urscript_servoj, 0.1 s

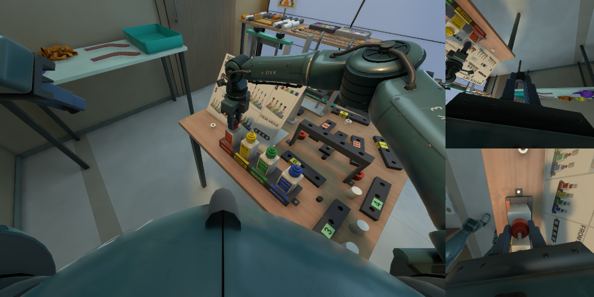R joints 97 7 -113 59 -73 74 -3, 571 -45 147, 2 0 -100, 78 -63 2, 35. L joints 134 76 -87 143 -81 95 -113, 331 259 399, 60 1 -80, -1 100 1, 17. Torso joints 384. Base. Head 0 50. Camera 106 0 548, 64 0 -77, 0 -100 0
servoj([1.6921, 0.1252, -1.9765, 1.0364, -1.2761, 1.2887, -0.0457]) # right
rq_move(174) # right
servoj([2.3368, 1.3345, -1.5185, 2.5034, -1.4184, 1.6568, -1.9642]) # left
rq_move(215) # left
set_torso([0.384])
set_base([0.000, 0.000, 0.0000])
set_head([0.0008, 0.8728])

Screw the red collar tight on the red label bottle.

servoj([1.7027, 0.1096, -2.0106, 1.0180, -1.2339, 1.2782, 0.4085]) # right
rq_move(255) # right
servoj([2.3355, 1.3353, -1.5196, 2.5036, -1.4200, 1.6558, -1.9649]) # left
rq_move(255) # left
set_head([0.0009, 0.8717])
